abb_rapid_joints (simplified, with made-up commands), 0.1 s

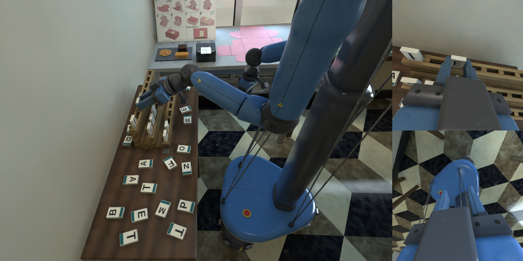R joints -6 -40 114 0 -70 35, 186 -205 804, 7 1 -100, -48 -87 -4, 44. L joints -28 -4 101 -44 -54 53, 564 103 981, 85 19 -50, 22 -98 0, 31. Torso joints 787. Base. Camera 193 660 1489, 19 -65 -73, -97 -23 -5
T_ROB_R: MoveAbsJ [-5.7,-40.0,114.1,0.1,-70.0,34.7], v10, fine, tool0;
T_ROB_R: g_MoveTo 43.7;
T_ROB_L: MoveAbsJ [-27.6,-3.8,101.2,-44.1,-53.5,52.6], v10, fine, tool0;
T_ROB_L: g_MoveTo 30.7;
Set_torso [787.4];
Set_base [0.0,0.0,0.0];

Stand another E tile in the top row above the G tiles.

T_ROB_R: MoveAbsJ [-5.7,-40.0,114.1,0.1,-70.1,34.7], v10, fine, tool0;
T_ROB_L: MoveAbsJ [-27.5,-3.7,101.1,-43.9,-53.5,52.5], v20, fine, tool0;
T_ROB_L: g_MoveTo 45.7;
Set_base [0.0,-0.2,0.0];
